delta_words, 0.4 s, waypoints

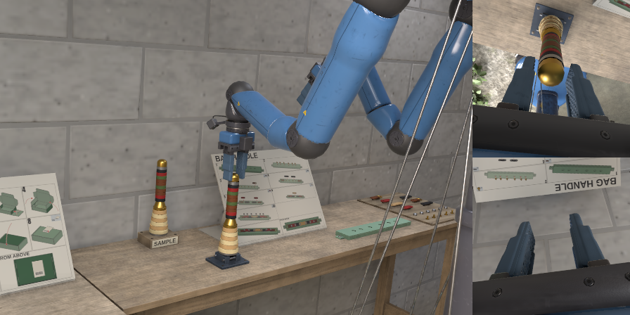R 233 160 1761, -42 81 41, -70 0 -71, 43. L 22 363 1541, 0 100 0, 71 0 70, 38. Base. Camera 622, 2 20 98, 100 -8 0

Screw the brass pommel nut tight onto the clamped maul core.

R right 0 L right 0 ccw 23 B500500500
